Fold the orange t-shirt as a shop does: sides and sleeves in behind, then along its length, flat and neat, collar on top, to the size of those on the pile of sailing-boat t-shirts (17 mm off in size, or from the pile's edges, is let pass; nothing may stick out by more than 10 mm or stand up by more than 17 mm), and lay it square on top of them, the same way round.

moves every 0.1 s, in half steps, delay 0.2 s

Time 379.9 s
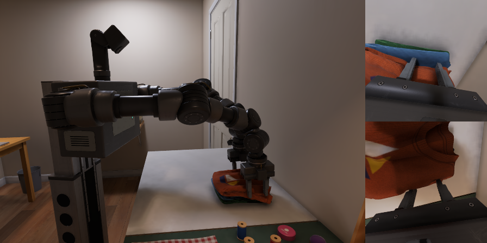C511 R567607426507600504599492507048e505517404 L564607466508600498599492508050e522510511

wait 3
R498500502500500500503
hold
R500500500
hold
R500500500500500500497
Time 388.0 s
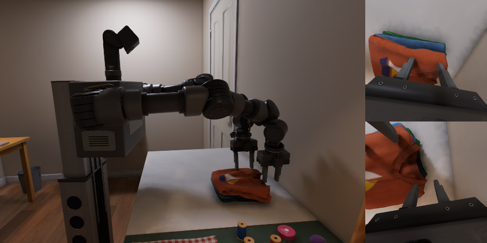C511 R584599440503599515600496508039e523514410 L566597466503600491600498508058e526503517

hold
hold
R498504500 L500506500
R498510498 L500512500
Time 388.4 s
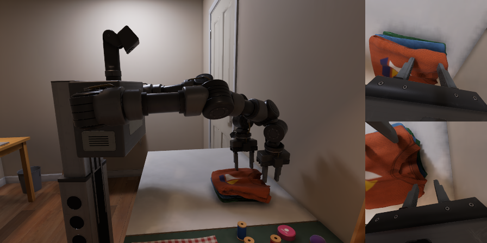C511 R584599441503599515600496508039e523514410 L565597466503600491600498507058e526503517

R498518498 L500520498
R500520498 L500524498
R500520498 L500524498
R500520498 L500524500498500500500
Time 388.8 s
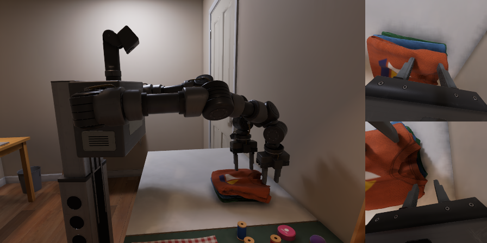C511 R584602440503599515600496508039e524516409 L565600466503600491600498507058e526506516

R498518500 L500522500
R498514500 L500518502500498500503
L500510500500500500503
L500506500500500500503
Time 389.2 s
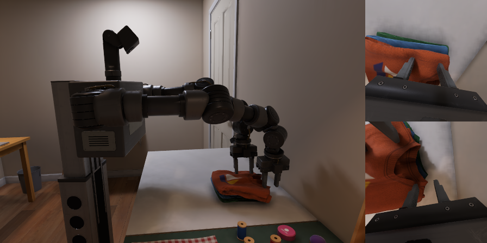C511 R584606440503599515600496508039e524518410 L566604466503599490600498508058e527509516

L500504500500500500503
L500504500500500500497
hold
hold
